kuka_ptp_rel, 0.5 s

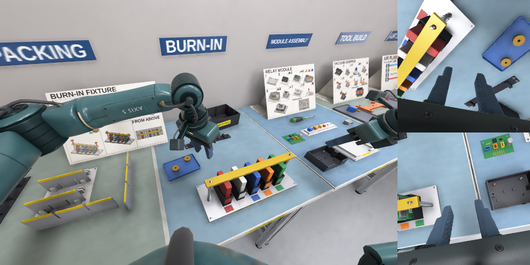R joints 118 102 -106 109 -88 72 -6, 410 -486 179, 49 13 -86, 25 -97 0, 35. L joints 90 14 -81 99 -94 86 40, 421 -54 167, 11 -21 -97, 72 69 -7, 36. Torso joints 403. Base. Camera 115 -9 484, 78 -8 -62, -10 -100 0

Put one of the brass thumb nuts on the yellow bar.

L: PTP_REL {A1 -3.60, A2 6.87, A3 -3.76, A4 -8.46, A5 -0.03, A6 4.58, A7 38.95}
